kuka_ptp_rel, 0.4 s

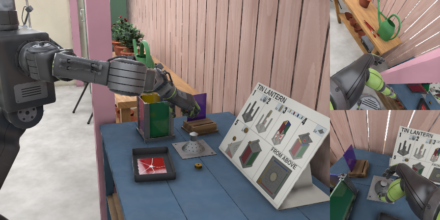R joints 95 79 -112 117 40 -47 106, 500 -347 952, 28 35 -89, 81 -58 2, 52, tips 15 14 124, 24 80 125, 6 81 125, -10 40 66, -21 39 59. L joints -14 51 59 137 93 -90 86, 327 323 1132, 31 -83 -46, -79 -49 37, 96, tips 15 12 123, 21 -106 124, 4 -106 125, -13 -107 122, -28 -104 102. Torso joints 441. Base. Camera -386 -1243 1427, 62 70 -34, 75 -66 0

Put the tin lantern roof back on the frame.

R: PTP_REL {A1 -8.91, A2 0.39, A3 -0.32, A4 -11.39, A5 -8.01, A6 16.62, A7 9.32}
R: GRIP(52.0)
L: PTP_REL {A1 -0.01, A2 -0.03, A3 -0.01, A4 -0.05, A5 -0.01, A6 0.00, A7 -0.07}
